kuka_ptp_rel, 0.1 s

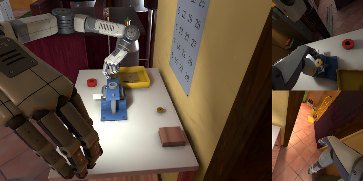R joints 97 13 -57 79 55 -106 52, 623 -35 399, 0 0 -100, 100 0 0, 96, tips 15 -12 123, 21 106 124, 4 106 125, -13 107 122, -28 104 102. L joints 97 82 -106 68 121 -108 -134, 369 577 124, 0 0 -100, 52 86 0, 28, tips 23 -26 123, 24 -67 125, 6 -71 125, -10 -43 56, -22 -42 51. Torso joints 639. Base. Camera 785 -160 598, -30 77 -56, 92 38 3

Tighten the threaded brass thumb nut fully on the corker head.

L: GRIP(44.7)
L: SET_thumb({thumb_x -1.3, thumb_y 1.3, thumb_z 0.0})
L: SET_index({index_x 0.0, index_y -1.9, index_z 0.2})
L: SET_middle({middle_x 0.1, middle_y 1.2, middle_z 0.0})
L: SET_ring({ring_x 0.0, ring_y 1.1, ring_z 2.6})
